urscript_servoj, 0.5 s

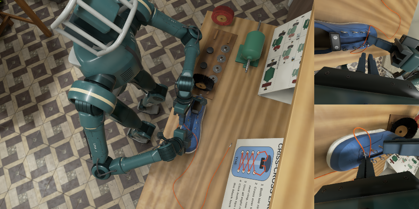R joints 13 44 -18 116 -108 73 -151, 429 -168 95, 27 63 -73, -16 78 61, 2. L joints 55 10 -69 104 -123 76 75, 382 -130 127, 9 -55 -83, -15 -83 53, 8. Torso joints 408. Base. Camera 471 -415 1252, -19 28 -94, 94 32 -10
servoj([0.2270, 0.7629, -0.3104, 2.0289, -1.8797, 1.2665, -2.6409]) # right
rq_move(250) # right
servoj([0.9600, 0.1779, -1.2074, 1.8200, -2.1445, 1.3178, 1.3086]) # left
rq_move(236) # left
set_torso([0.408])
set_base([0.000, 0.000, 0.0000])

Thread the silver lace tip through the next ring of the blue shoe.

servoj([0.1139, 0.7425, -0.2177, 2.1441, -2.0703, 1.1059, -2.5621]) # right
rq_move(254) # right
servoj([1.0286, 0.2335, -1.1742, 1.8655, -2.0533, 1.3495, 1.1575]) # left
rq_move(234) # left
